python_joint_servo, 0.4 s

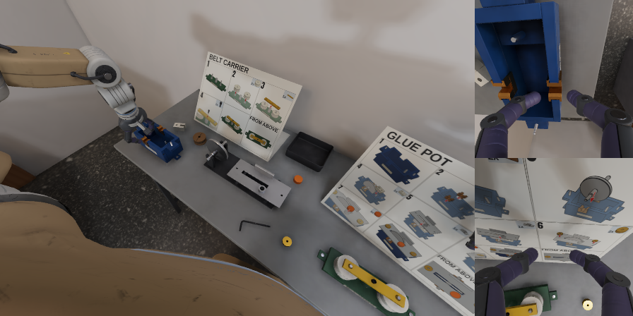R joints -35 126 16 131 -51 -13 -96, 349 -429 1017, 32 -14 -94, -41 -91 0, 39, tips 0 -28 146, 0 28 146. L joints 100 65 -121 88 -65 -11 99, 397 549 932, 16 23 -96, -96 26 -10, 33, tips 0 25 146, 0 -24 146. Torso joints 579. Base. Head 23 53. Camera 85 30 1441, 56 23 -80, 39 -92 0
right.servo_j([-0.604, 2.195, 0.285, 2.291, -0.892, -0.232, -1.682])
right.gripper.move(0.039)
right.move_thumb(0.000, -0.028, 0.146)
right.move_index(0.000, 0.028, 0.146)
left.servo_j([1.742, 1.130, -2.107, 1.543, -1.126, -0.198, 1.728])
left.gripper.move(0.033)
left.move_thumb(0.000, 0.025, 0.146)
left.move_index(0.000, -0.024, 0.146)
torso.move(0.579)
base.move(0.000, 0.000, 0.000)
head.move(0.399, 0.920)

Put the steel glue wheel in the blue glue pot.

right.servo_j([-0.604, 2.196, 0.286, 2.289, -0.892, -0.230, -1.683])
right.gripper.move(0.040)
right.move_thumb(0.000, -0.029, 0.146)
left.servo_j([1.859, 0.993, -2.074, 1.653, -1.325, -0.143, 1.966])
left.gripper.move(0.020)
left.move_thumb(0.000, 0.020, 0.146)
left.move_index(0.000, -0.019, 0.146)
